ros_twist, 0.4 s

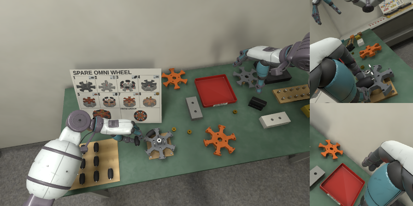R 704 -342 1104, 0 0 -100, 100 0 0, 119, tips 21 -14 152, 30 130 154, 6 130 155. L 696 149 909, -20 -35 -92, 13 92 -37, 7, tips 21 -40 153, 23 -79 154, 9 -56 79. Base. Camera 396 148 1687, 48 -16 -86, -36 -93 -3

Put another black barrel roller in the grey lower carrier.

right_twist: {linear: {x: 0.000, y: 0.000, z: 0.000}, angular: {x: 0.00, y: 0.00, z: 0.00}}
right_gripper: {position: 0.119}
right_thumb: {thumb_x: 0.000, thumb_y: 0.000, thumb_z: 0.000}
right_index: {index_x: 0.000, index_y: 0.000, index_z: 0.000}
right_middle: {middle_x: 0.000, middle_y: 0.000, middle_z: 0.000}
left_twist: {linear: {x: -0.026, y: -0.050, z: -0.109}, angular: {x: -0.15, y: 0.11, z: 0.03}}
left_gripper: {position: 0.000}
left_thumb: {thumb_x: 0.000, thumb_y: 0.000, thumb_z: 0.000}
left_index: {index_x: 0.000, index_y: 0.000, index_z: 0.000}
left_middle: {middle_x: 0.000, middle_y: 0.000, middle_z: 0.000}
cmd_vel: {linear: {x: 0.000, y: 0.000}, angular: {z: 0.000}}
